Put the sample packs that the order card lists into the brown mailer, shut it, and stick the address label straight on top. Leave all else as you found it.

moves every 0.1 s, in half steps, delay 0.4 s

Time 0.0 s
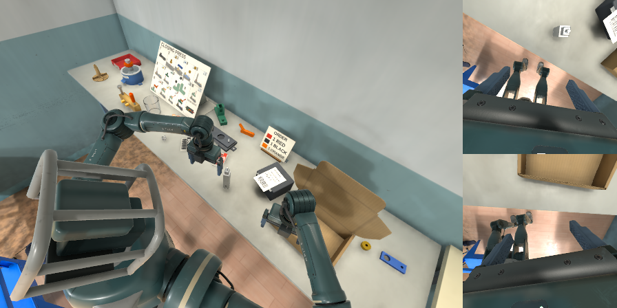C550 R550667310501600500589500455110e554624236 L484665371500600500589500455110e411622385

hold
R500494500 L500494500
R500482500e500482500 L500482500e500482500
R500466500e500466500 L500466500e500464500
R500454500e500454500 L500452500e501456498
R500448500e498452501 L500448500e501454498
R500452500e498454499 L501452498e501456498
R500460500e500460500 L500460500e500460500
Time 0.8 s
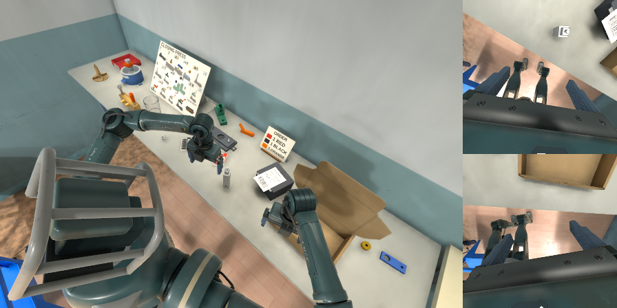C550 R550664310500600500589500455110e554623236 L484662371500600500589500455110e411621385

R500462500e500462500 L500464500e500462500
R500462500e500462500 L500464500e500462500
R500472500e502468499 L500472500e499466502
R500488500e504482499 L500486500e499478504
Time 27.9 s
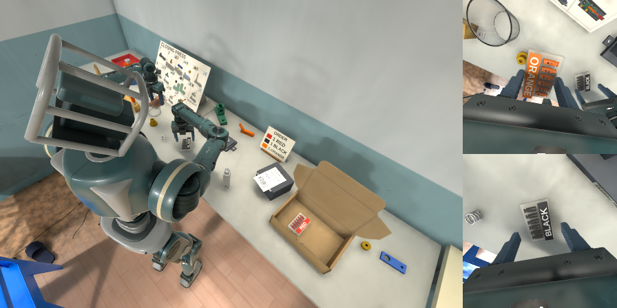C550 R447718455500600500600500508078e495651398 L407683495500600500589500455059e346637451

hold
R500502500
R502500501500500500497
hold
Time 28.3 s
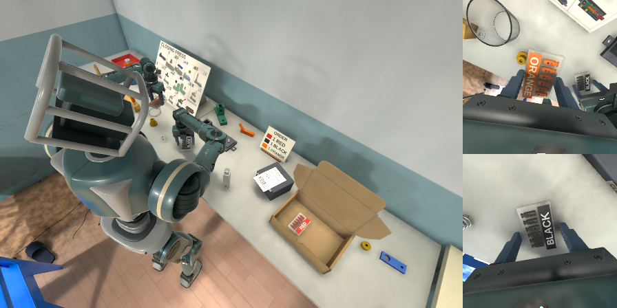C550 R447725455500600500600500507075e493656397 L407683495500600500589500455059e346637451

R500500500500500500497
hold
R500498500500500500497
hold
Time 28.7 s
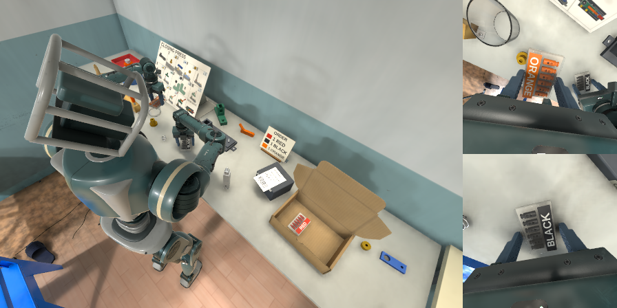C550 R447726455500600500600500508072e492656397 L407683495500600500589500455059e346637451

R500500500500500500497
hold
R500500500500500500497
hold
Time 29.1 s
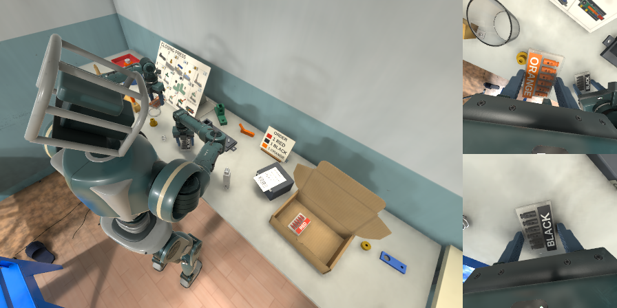C550 R447726455500600500600500508066e492656397 L407683495500600500589500455059e346637451

R500500500500500500497
hold
R500498500500500500497
R500486500
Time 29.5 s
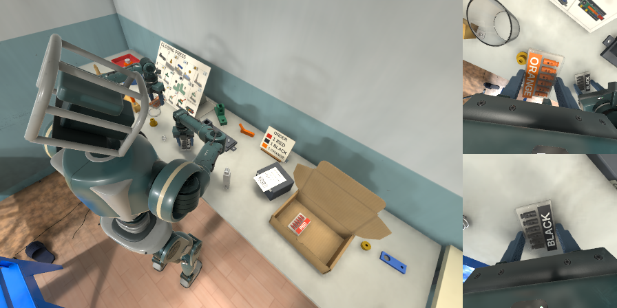C550 R447726455500600500600500508059e492656397 L407683495500600500589500455059e346637451

R499468502500500500497
R501444502500502500500e515464504
R504424501500506500500
R511412505500516500500
R516408510500524500500
R519410515500530500500
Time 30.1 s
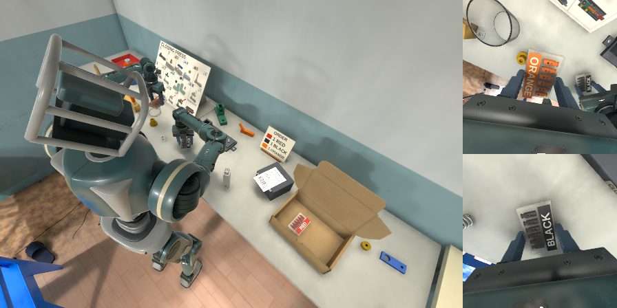C550 R447724455500600500600500508058e493655397 L407683495500600500589500455059e346637451

R518414517500532500500
R521418516500534500500
R521420516498534499500e499450504
R521424516498532499500e495452505
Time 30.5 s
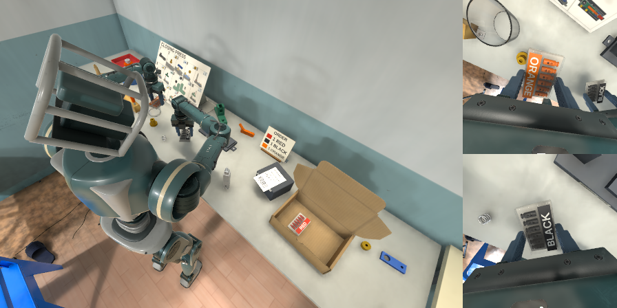C550 R449704457500600500600500497058e497645399 L407683495500600500589500455059e346637451

R517430515500528500500
R514446510500522500500
R511464507500514500500
R503484503500506500500
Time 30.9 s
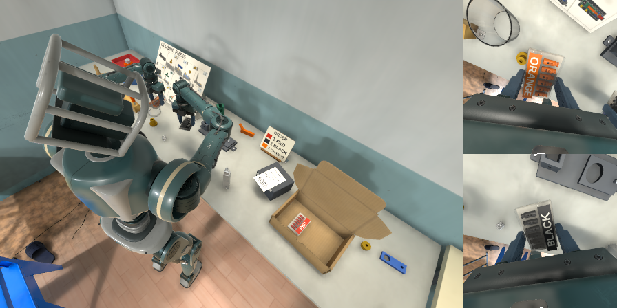C550 R454686460500600500596500472058e497636400 L407683495500600500589500455059e346637451

R499494502
hold
R500500500
hold
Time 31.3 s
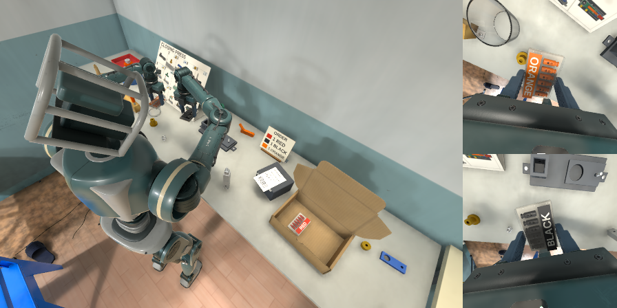C550 R457674463500600500590500456058e497630400 L407683495500600500589500455059e346637451

B500499499
B499496498
B498493497
B497490496
B497487495
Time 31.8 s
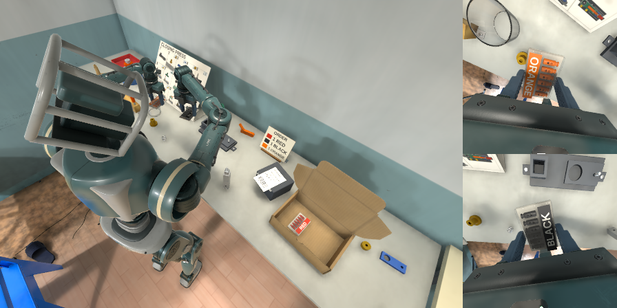C550 R457673463500600500590500456058e496629400 L407683495500600500589500455059e346637451

B496485493
B496482492
B495480491
B494477490
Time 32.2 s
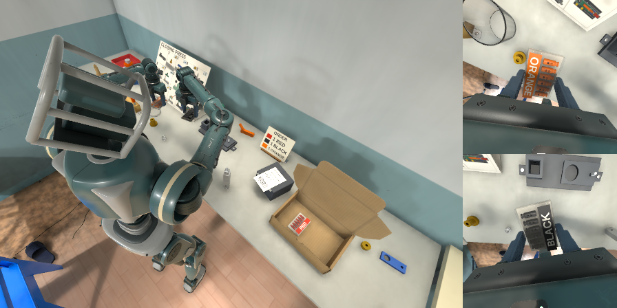C550 R459673461500600500589500455058e499629398 L410683494500600500589500455059e349637450

B493475489
B493473488
B492471487
B492469487
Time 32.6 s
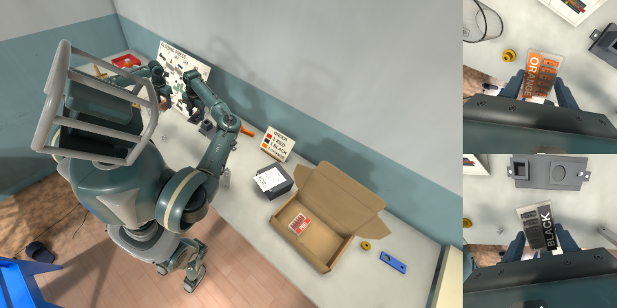C550 R468673454500600500588500453058e506629391 L420683488500600500588500453059e358637446

B491467486
B491465485
B491464484
B490463484
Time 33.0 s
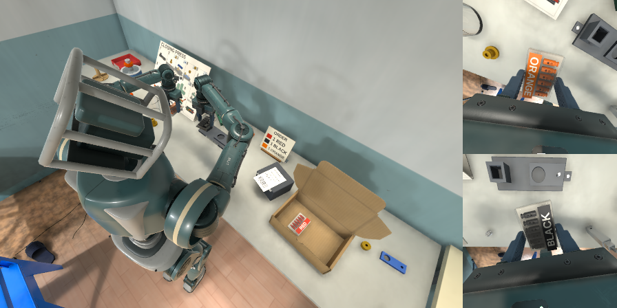C550 R481673444500600500586500450058e517629379 L434683480500600500586500449059e371637440

B490463483
B490462483
B490461483
B489460483
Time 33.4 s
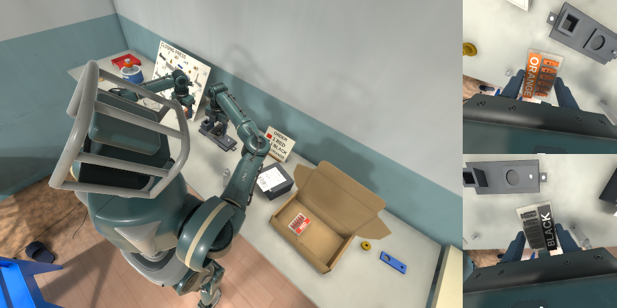C550 R495673433500600500584500446058e530629364 L450683470500600500584500446059e387637432

B489460482
B489460482
B489460483
B490461483
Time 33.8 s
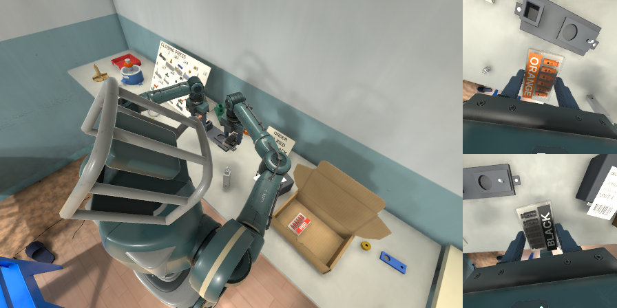C550 R515673415500600500581500442058e544629347 L471683455500600500581500441059e404637422

B490462483
B490463483
B490463484
B491465485
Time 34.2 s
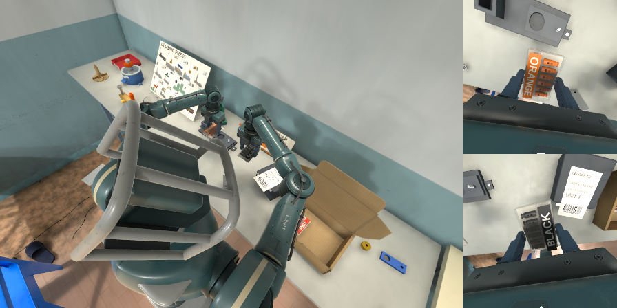C550 R532673398500600500578500437058e557629328 L491683440500600500578500437059e422637410

B491466485
B491468486
B492469487
B493472488
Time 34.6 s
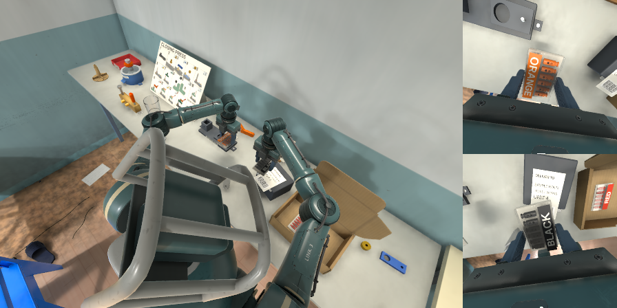C550 R547673380500600500575500434058e569629309 L508683424500600500574500433059e438637398

B493474488
B493476489
B494478490
B495480491
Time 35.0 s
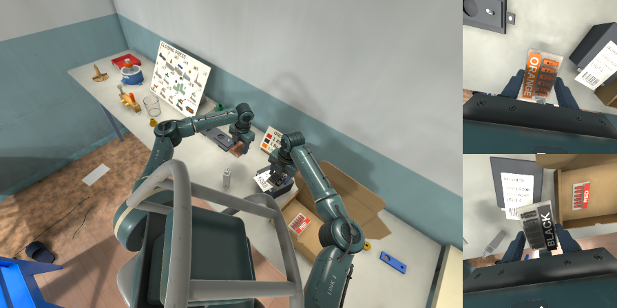C550 R560673365500600500572500430058e578629293 L522683410500600500572500430059e451637387

B496483492
B497485494
B497488495
B498491496
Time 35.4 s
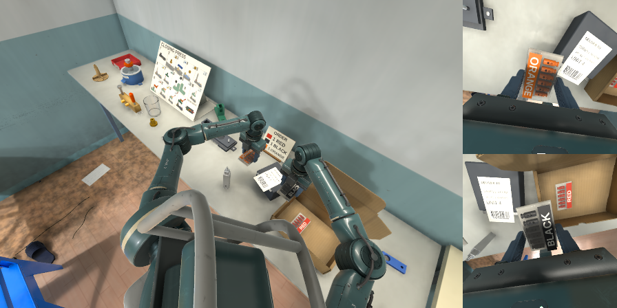C550 R569673352500600500570500428058e585629280 L533683399500600500569500428059e461637379

B498494497
hold
hold
hold
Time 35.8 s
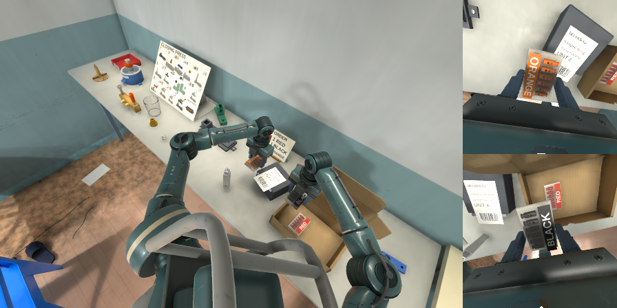C550 R574673345500600500568500427058e589629272 L539683393500600500568500426059e467637374

hold
hold
R510512492 L508504486
R521528485 L516510471
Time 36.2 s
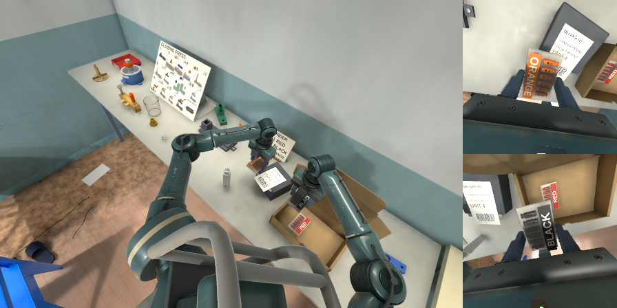C550 R575673343500600500568500426058e590629270 L541683391500600500567500426059e468637372

R536548474 L527516451
R547564465 L534522434
R552572458 L541526424
R555576457 L544526421
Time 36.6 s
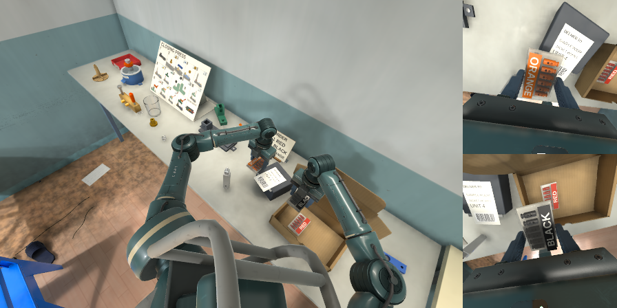C550 R576674343500600500568500426058e590630270 L541683390500600500567500426059e468637372

R557578457 L541526422
R557578457e529534452 L537524429e537506493
R554578460e524530457 L529518446e529504493
R549580463 L520510464
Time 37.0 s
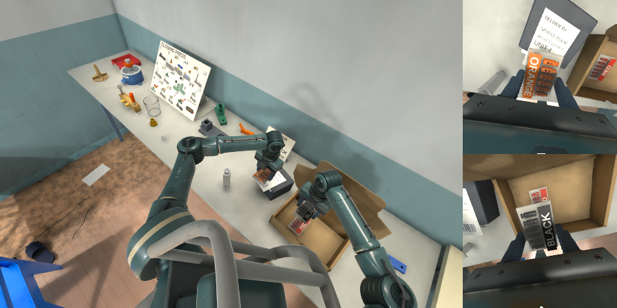C550 R585687336500600500568500426058e598637262 L548688377500600500567501426059e473640372

R533578476 L509506482
R518574488
R507558496
R500542500
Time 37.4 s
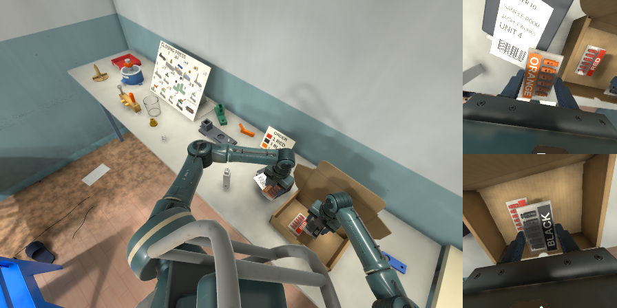C550 R597704326500600500568500426058e605645252 L556693362500600500567501426059e481642370

R500532500
R500526500
R500516500
hold
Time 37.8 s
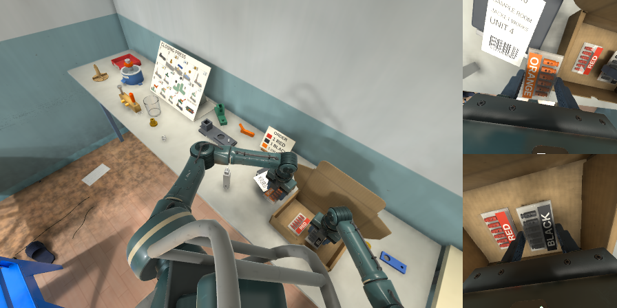C550 R602720323500600500568500426058e605653249 L557694360500600500567500426059e483643370

hold
R498502499500500500512
hold
hold
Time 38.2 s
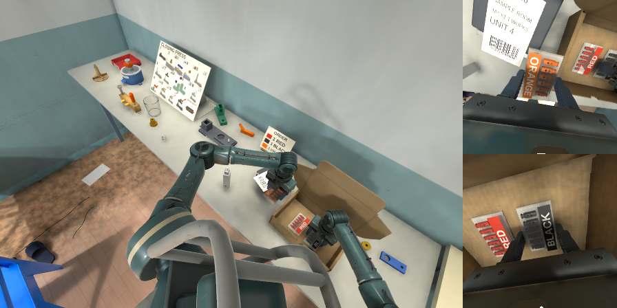C550 R602725323500600500568500426058e603656249 L557694360500600500567500426059e483643370

hold
R500488500
R502472501
R505452497502498501497e515472490 L508502494
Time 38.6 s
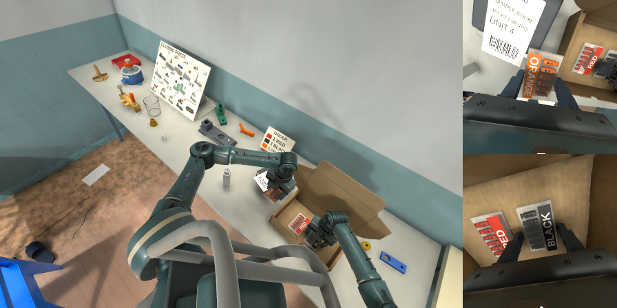C550 R602726323500600500568500426070e603656249 L557694360500600500567500426059e483643370

R513434491504490501500 L521506483
R525426482506482500497 L540514467
R534430472508474500500 L560522452
R542432468508468500497 L574526441
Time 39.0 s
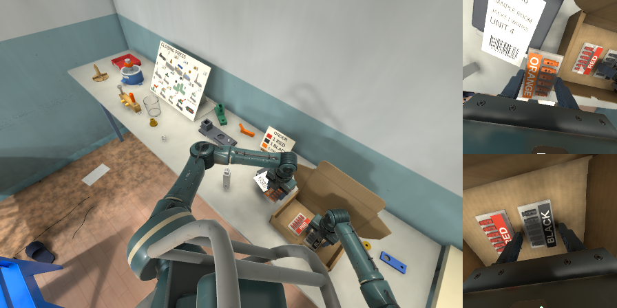C550 R602722323500600500568500427070e604655249 L557694360500600500567500426059e483643370

R544432466511464499500 L579526436
R544430466511464499497 L581528435
R544430466510464501500 L581528435e581506445
R546430467510464501497e517464451 L577532438501500498500
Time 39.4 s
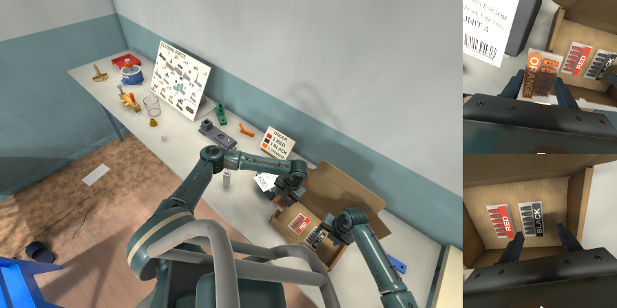C550 R608706318500600506578504438062e610647242 L568697352500600500567500426059e492644366

R549430465511464499500 L571534444
R552430468511466499497 L552542458
R558430470510466501500 L529552477
R559434474508466500497 L512552493
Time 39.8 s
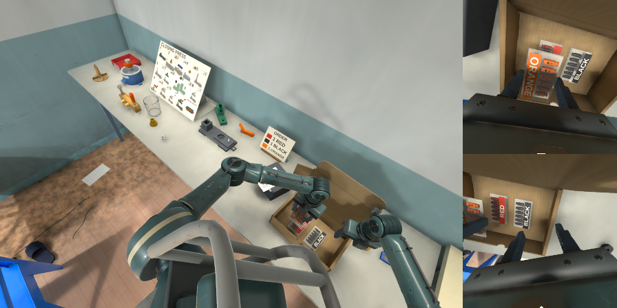C550 R618691311497599514592508462056e615641230 L585703338499600500567500426059e510647356

R557444480509468498500 L505546497
R551456489509468498497 L500538500
R543466495511466499500 L500532500
R534476503511464499497 L499520502
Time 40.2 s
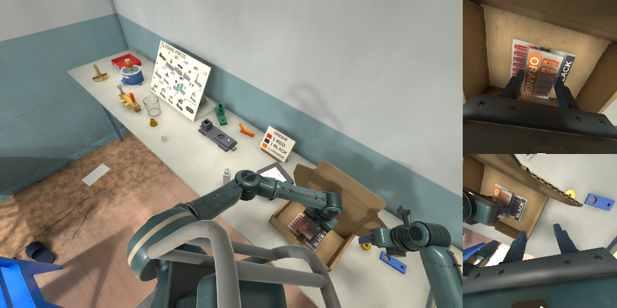C550 R630675304493598521599510487050e618635221 L595713330499600500568500426059e521651345

R527486509511464499500 L500510500
R520492511511464499497
R515496514511466499500
R512500516511466499500
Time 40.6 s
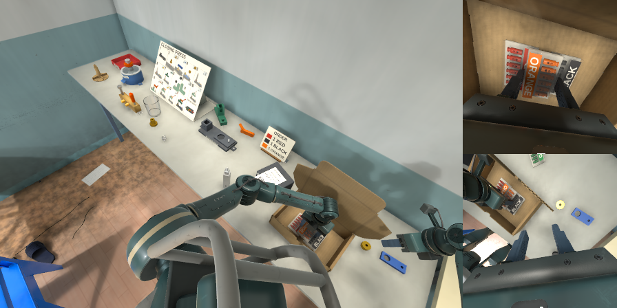C550 R640666302488596526599509513044e618632221 L595721330500600500567500426059e521655342

R512500516511464499500
R512500516511464499500
R510500515511466499500
R507500512511472499500
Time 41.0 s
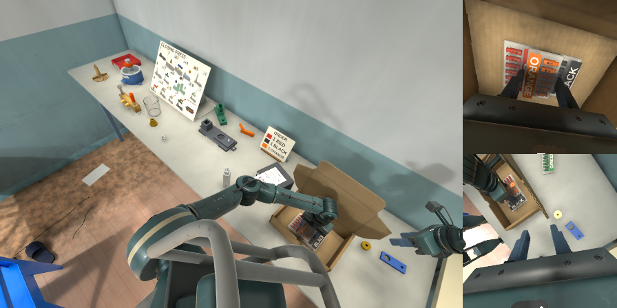C550 R644665304481594529592506539041e617631225 L595721330500600500567500426059e521656342

R506500508506480500500
R505500503504488499500
hold
R502502501500500500500
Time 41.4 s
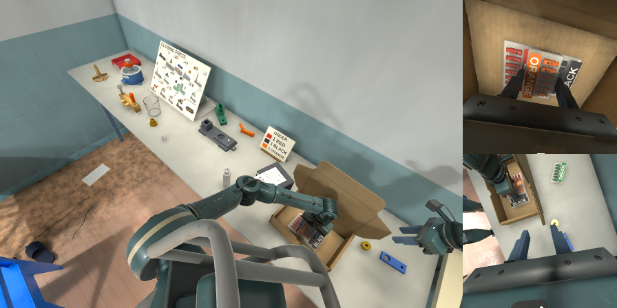C550 R646665307474591531579502562041e615631232 L595721330500600500567500426059e521656342

hold
hold
L499502502500500500513
R502500499 L499498502
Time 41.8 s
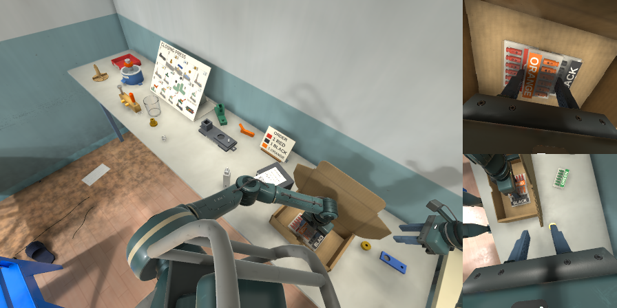C550 R647665308472590532574499568041e614630235 L595721330500600500567500426059e521656342

L500482500
L499460502500502500471
L494440509500508500500
L486428515500516500500e485460531
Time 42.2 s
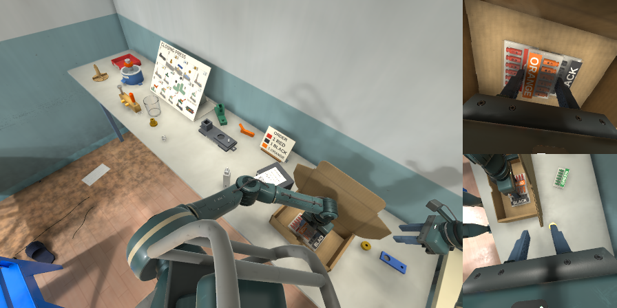C550 R647665308471591531574500567041e614630236 L595721330500600500567500426065e521656342

L479428525500526500500
L473434532500534500500
L470436535499538502500
L469434537499538502500
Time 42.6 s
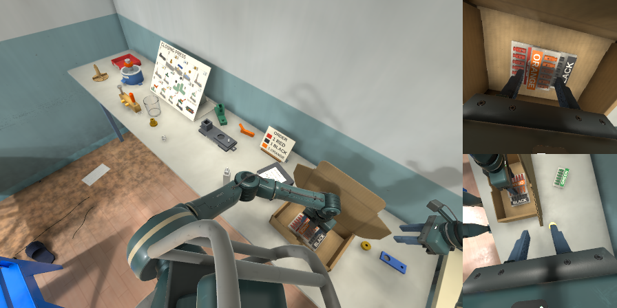C550 R647665308471591531574500567041e614630236 L594712331500600500564500423057e521652344

L469434537500538500500
L469434539500538500500
L470434542499538502500
L472436544499538502500
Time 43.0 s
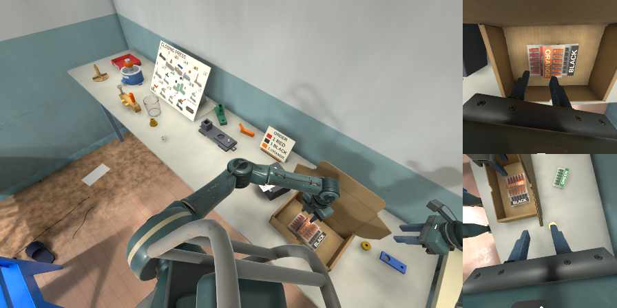C550 R647665308471591531574500567041e614630236 L588697338500600500543500410040e515644352

L477434550500538500500e474458520
L477432554500538500500
L483432564499538502500
L490436570499538502500
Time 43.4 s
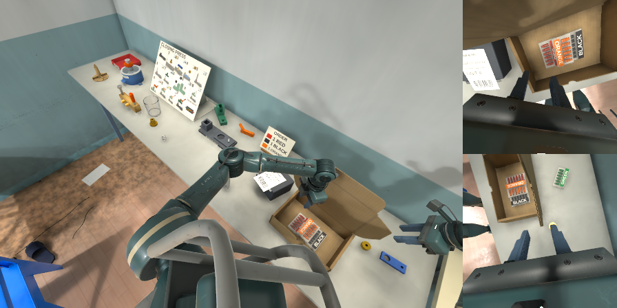C550 R647665308471591531574500567041e614630236 L582684346500600500519500402040e508638359

L496448569500538500500
L502460563500540500500
L507476552502540501500
L508492541502538501500
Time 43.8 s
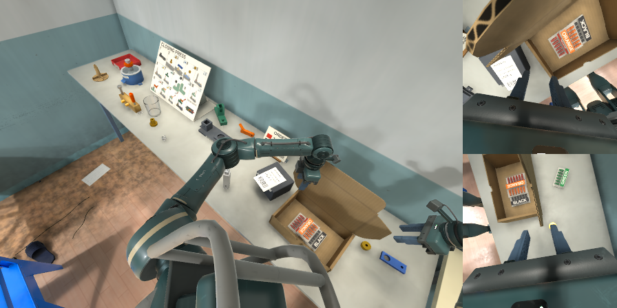C550 R647665308472591531574500567041e614630236 L577668360500600500487500401040e503629362

L510502532502538499500
L511508528501540498500
L510512523500538500500
L511514520502536501500
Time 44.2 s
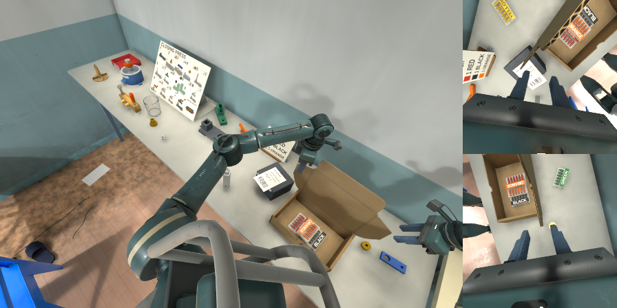C550 R647665308472591531574500567041e614630236 L578661372500600500459500409040e505624361

L509510515502528501500
L506506510500518500500
L502504507500508500500
hold
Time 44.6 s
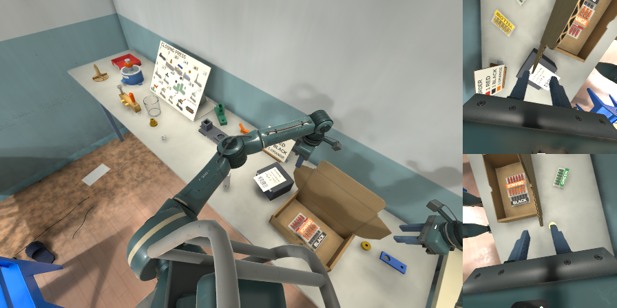C550 R647665308472591531574500567041e614630236 L580662378500600500435500424040e508624358

hold
hold
R497510505500500500489 L500510500500500500490
R494522509500500500479 L502524501500502500480
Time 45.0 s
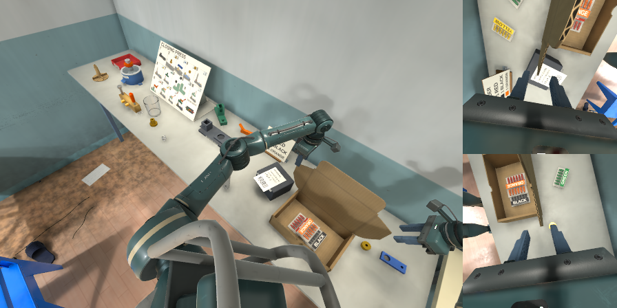C550 R647665308472591531574500567041e614630236 L581664380500600500426500432040e511624357

R491532512e501512496 L501536502
R491534512 L501540502
R491532510 L500536500
R491526510 L500528500
R495514505 L500516500
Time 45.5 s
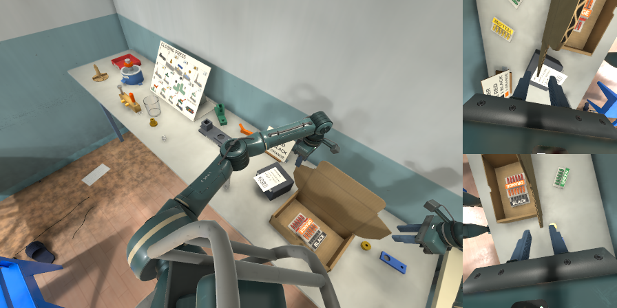C550 R646667309472591531574500567031e614632236 L581666380500600500426500433030e511625357

hold
R500500500
R500500500500500500480 L500500500500500500480
hold
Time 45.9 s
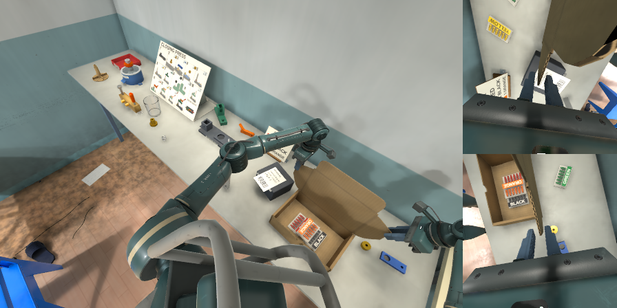C550 R645674311472591531574500567020e614635236 L581674380500600500426500433020e510629358

hold
hold
hold
hold
